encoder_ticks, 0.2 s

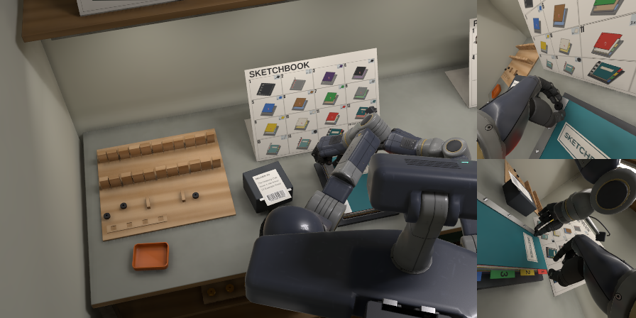R joints 2 49 -19 42 78 -61 -98, 659 26 97, 38 41 -83, 4 89 46, 9, tips 15 30 124, 15 64 126, 6 44 74, -10 40 66, -21 39 60. L joints -12 55 -10 38 -29 -98 97, 628 176 60, 0 1 -100, -15 -99 -1, 22, tips 16 -29 124, 24 -65 125, 6 -66 125, -10 -41 59, -22 -41 54. Torso joints 602. Base. Camera -494 141 1422, 61 18 -77, 23 -97 -4
2068,2600,1832,2528,2938,1358,931,9,15,30,124,15,64,126,6,44,74,-10,40,66,-21,39,60,1908,2675,1929,2481,1723,931,3146,22,16,-29,124,24,-65,125,6,-66,125,-10,-41,59,-22,-41,54,602,0,0,2048

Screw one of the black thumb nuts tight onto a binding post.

2068,2600,1832,2529,2938,1358,932,9,15,30,124,16,64,126,6,44,74,-10,40,66,-21,39,60,1914,2659,1923,2512,1725,938,3117,14,15,-33,124,24,-61,125,6,-62,125,-10,-40,66,-21,-39,60,601,0,0,2048
